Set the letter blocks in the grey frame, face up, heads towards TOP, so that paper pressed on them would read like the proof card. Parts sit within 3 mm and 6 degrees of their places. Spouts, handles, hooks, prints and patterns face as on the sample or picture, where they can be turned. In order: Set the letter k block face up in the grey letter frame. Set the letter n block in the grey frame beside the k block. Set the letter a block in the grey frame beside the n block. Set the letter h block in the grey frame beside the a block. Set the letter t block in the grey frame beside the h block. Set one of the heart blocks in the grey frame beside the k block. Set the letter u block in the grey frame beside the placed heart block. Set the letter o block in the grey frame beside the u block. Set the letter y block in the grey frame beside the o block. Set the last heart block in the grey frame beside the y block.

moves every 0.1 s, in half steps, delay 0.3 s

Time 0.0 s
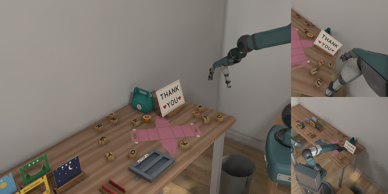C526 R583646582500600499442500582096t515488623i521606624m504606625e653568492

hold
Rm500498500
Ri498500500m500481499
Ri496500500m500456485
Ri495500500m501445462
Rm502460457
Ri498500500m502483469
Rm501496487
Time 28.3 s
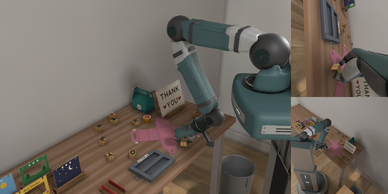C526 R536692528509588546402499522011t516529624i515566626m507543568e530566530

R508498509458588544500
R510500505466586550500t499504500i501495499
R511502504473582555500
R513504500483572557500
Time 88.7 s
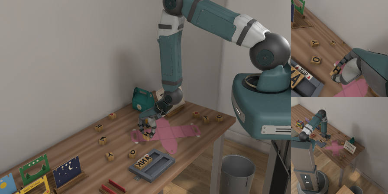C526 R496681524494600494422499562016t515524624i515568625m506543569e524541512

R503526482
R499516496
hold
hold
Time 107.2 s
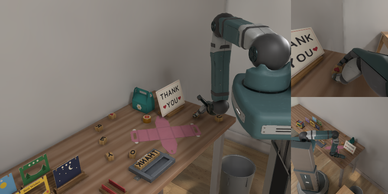C526 R560695594441571539555500583015t515526624i515569626m506544569e576572555

R456446446481450453500
R448470436479440447500
R446488433479432447500
R443496430479426447500
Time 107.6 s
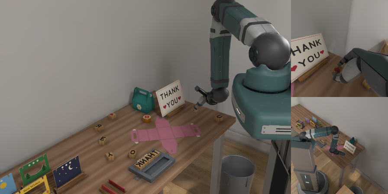C526 R557682588448581526543498590015t515526624i515569626m506544569e574554552

R442498429478422450500
R439500426478418453500
R439502426481414456500
R438502424481410459500
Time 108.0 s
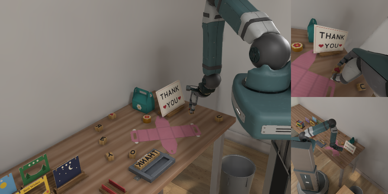C526 R548678574478597495497504600015t515526624i515569626m506544569e566539544

R438502421480406462500
R441502419480404464500t501503500i500495499m500500499
R441504416479402466500
R443504415478400469500
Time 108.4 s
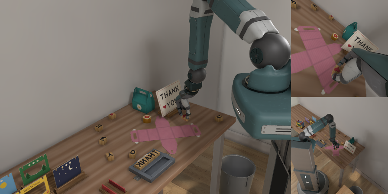C526 R539678558519596481445527579015t515526624i515569626m506544569e554533536

R446504415478400471500
R449504412477398473500
R451504413475396474500
R456504414472398474500
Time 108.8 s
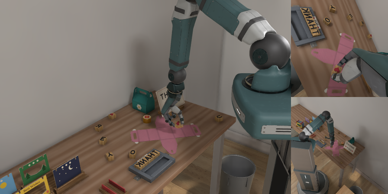C526 R530678544549587491419550531016t515525625i515569626m506544568e540533526

R458502417471398475500
R461502420469400476500
R462502422466402476500
R463502423464404476500
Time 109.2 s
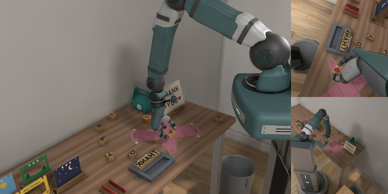C526 R520678526562576520433564462016t516525625i515569626m506544568e526537513

R463500426461408476500
R463498429459412474500
R463498429457416474500
R463500432457422474500
